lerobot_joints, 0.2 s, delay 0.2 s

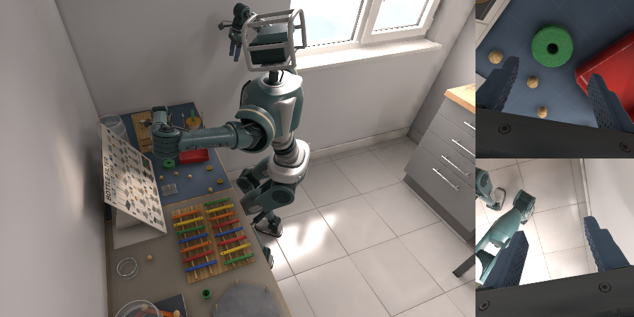R joints 118 72 -68 121 -57 115 20, 301 -288 340, 14 11 -98, 64 -77 0, 60. L joints 113 50 -121 112 -81 73 37, 423 226 88, -1 0 -100, -33 -94 0, 73. Torso joints 332. Base. Camera -186 1039 979, 23 -69 -69, -94 -34 2
{"right_j1.pos": 117.7, "right_j2.pos": 72.0, "right_j3.pos": -68.2, "right_j4.pos": 120.9, "right_j5.pos": -57.0, "right_j6.pos": 114.7, "right_j7.pos": 20.5, "right_grip.pos": 54, "left_j1.pos": 112.9, "left_j2.pos": 49.9, "left_j3.pos": -120.7, "left_j4.pos": 112.0, "left_j5.pos": -80.6, "left_j6.pos": 73.3, "left_j7.pos": 37.2, "left_grip.pos": 66, "t1.pos": 332.4, "forward.pos": 0.0, "left.pos": 0.0, "turn_left.pos": 0.0}

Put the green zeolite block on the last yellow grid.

{"right_j1.pos": 117.6, "right_j2.pos": 72.0, "right_j3.pos": -68.3, "right_j4.pos": 120.9, "right_j5.pos": -57.0, "right_j6.pos": 114.7, "right_j7.pos": 20.5, "right_grip.pos": 54, "left_j1.pos": 110.6, "left_j2.pos": 49.5, "left_j3.pos": -121.4, "left_j4.pos": 110.4, "left_j5.pos": -82.6, "left_j6.pos": 71.3, "left_j7.pos": 36.3, "left_grip.pos": 66, "t1.pos": 332.5, "forward.pos": -0.1, "left.pos": 0.0, "turn_left.pos": 0.0}
